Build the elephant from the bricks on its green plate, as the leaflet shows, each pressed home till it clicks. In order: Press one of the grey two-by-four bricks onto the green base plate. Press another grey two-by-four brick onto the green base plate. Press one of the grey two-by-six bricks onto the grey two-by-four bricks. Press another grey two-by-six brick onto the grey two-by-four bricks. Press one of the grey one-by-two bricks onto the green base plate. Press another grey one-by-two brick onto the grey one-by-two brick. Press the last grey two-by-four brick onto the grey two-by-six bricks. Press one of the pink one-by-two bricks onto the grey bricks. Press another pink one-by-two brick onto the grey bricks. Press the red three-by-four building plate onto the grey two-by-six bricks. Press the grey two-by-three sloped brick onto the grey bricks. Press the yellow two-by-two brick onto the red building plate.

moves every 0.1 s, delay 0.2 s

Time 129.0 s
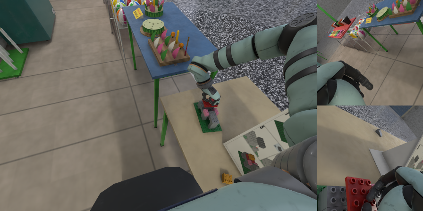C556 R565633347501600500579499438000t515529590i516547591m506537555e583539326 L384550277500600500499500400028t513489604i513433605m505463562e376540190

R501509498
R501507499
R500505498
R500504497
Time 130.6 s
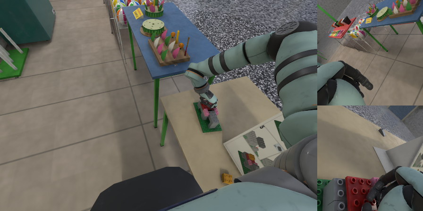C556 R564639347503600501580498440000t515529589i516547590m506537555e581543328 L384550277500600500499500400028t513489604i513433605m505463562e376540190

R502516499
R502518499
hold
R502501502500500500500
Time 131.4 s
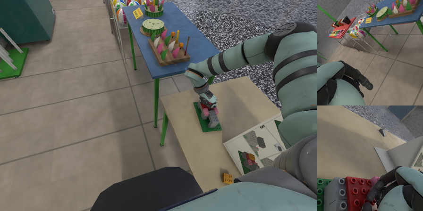C556 R564640348504600501579497439000t515529589i516547590m506537555e580544328 L384550277500600500499500400028t513489604i513433605m505463562e376540190

Rm500501499
R501502499t500501500i500499500m500501500
Rt500499500i500501500m500499500
Rm500499501
Rt500498500i500503500
Rt500496500
Ri500504501
Rt500496501
Rt499496502i499504502
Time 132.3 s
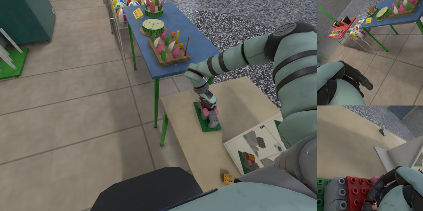C556 R564640348504600501579498439001t515529588i516548589m506536555e580544328 L384550277500600500499500400028t513489604i513433605m505463562e376540190

Rt500496502
Ri499504502
Rt500496502
R501500499t500496502
R501486499
R503469500i500503501
R519469510t500501500i500501500m500500502
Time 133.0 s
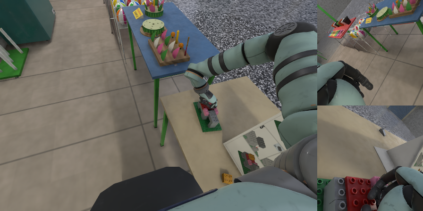C556 R564638347503600501580498439007t515524590i516552591m506536555e581542327 L384550277500600500499500400028t513489604i513433605m505463562e376540190

R539482521499501500500t500502500m500500505
R551492526i499500500m500500505
R555497526500501501500m500500505
R557498524
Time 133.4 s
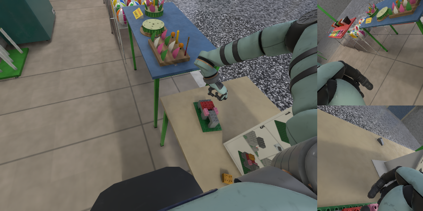C556 R576629354503600500579498439007t515525590i516553591m506536558e585536325 L384550277500600500499500400028t513489604i513433605m505463562e376540190

R557498522501501500500
R557499518
R558500514501501499500
R560500510501502500500
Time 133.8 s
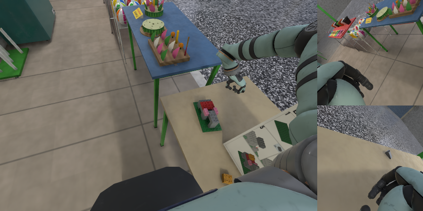C556 R600629364502600500578499437007t515525590i515553591m506536562e591539322 L384550277500600500499500400028t513489604i513433605m505463562e375540189

R561500505
R560501497500501500500
R559502488
R555502479501501499500
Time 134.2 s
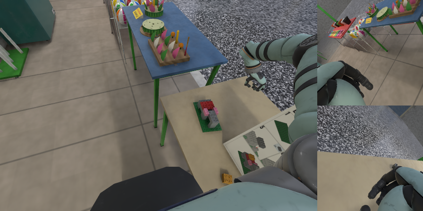C556 R626629367501600500576499435007t515525590i515553591m506536562e595546320 L384550277500600500499500400028t513489604i513433605m505463562e375540189

R552502470501502500500
R546502462501502500500
R540502456
R534502451500501500500
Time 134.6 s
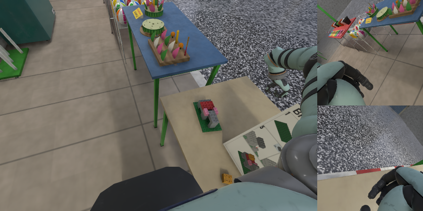C556 R652631354501600500574500433007t515525590i515553591m506536562e606549312 L384550277500600500499500400028t513489604i513433605m505463562e375540189

R528502447500502501500
R522503444500502501500
R518503443
R515502442499502500500
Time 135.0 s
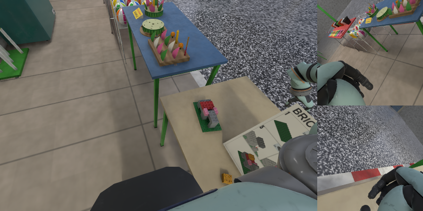C556 R664633335500600500573500432007t515525590i515553591m506536562e615544302 L384550277500600500499500400028t513489604i513433605m505463562e375540190

R513502441
R510503441
R507504443500501501500
R505504452
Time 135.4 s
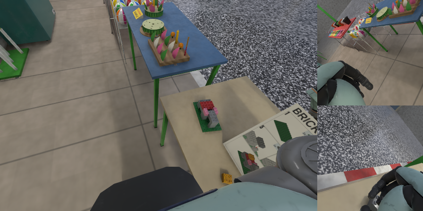C556 R670635306500600500572500431007t515525590i515553591m506536562e624535284 L384550277500600500499500400028t513489604i513433605m505463562e375540190

R503504463500501501500
R501502478
R500500492
hold
